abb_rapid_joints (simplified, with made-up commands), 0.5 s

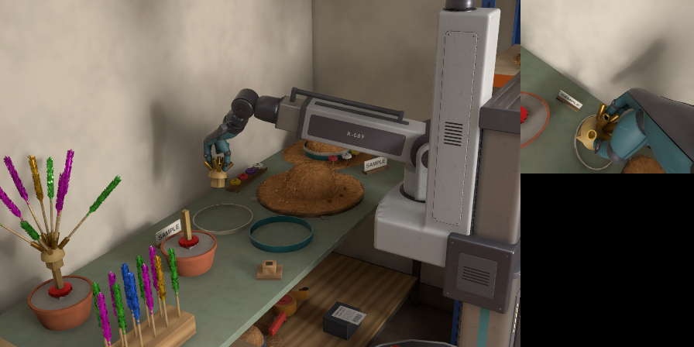R joints -20 101 42 -12 -68 25, 639 190 1007, -3 5 -100, 100 -6 -3, 34, tips 15 20 122, 23 68 122, 7 70 123, -8 29 64, -17 31 56. Torso joints 607. Base. Camera -449 1475 1696, 54 -74 -40, -82 -57 -5
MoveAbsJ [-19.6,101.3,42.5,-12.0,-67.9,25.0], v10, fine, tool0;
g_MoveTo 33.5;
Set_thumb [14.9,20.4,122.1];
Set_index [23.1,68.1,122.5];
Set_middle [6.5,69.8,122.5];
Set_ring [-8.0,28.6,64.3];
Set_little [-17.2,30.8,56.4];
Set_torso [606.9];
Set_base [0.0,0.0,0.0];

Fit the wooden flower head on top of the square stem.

MoveAbsJ [-34.9,101.4,101.4,-26.9,-75.0,36.8], v500, fine, tool0;
g_MoveTo 18.9;
Set_thumb [15.8,29.3,120.6];
Set_index [23.2,64.1,122.0];
Set_middle [5.7,66.0,121.5];
Set_ring [-8.3,28.9,63.7];
Set_little [-16.4,30.9,57.6];
Set_base [0.0,-0.1,0.0];
